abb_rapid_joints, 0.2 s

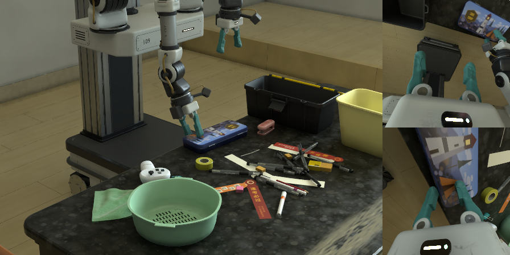R joints 6 54 0 121 -25 -18 -69, 435 -195 466, 38 9 -92, 93 -6 37, 31. L joints -27 21 -1 112 0 48 27, 402 5 683, 0 0 -100, 0 -100 0, 72. Torso joints 373. Camera 1585 -1495 1225, -61 69 -39, 75 67 0
T_ROB_R: MoveAbsJ [6.0,54.0,-0.1,120.5,-24.6,-17.7,-69.0], vmax, fine, tool0;
T_ROB_R: g_MoveTo 31.5;
T_ROB_L: MoveAbsJ [-27.4,20.8,-0.5,111.7,0.2,47.5,26.7], vmax, fine, tool0;
T_ROB_L: g_MoveTo 72.0;
Set_torso [372.5];

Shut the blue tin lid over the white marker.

T_ROB_R: MoveAbsJ [6.3,51.1,0.1,122.9,-24.9,-17.2,-68.7], vmax, fine, tool0;
T_ROB_R: g_MoveTo 59.5;
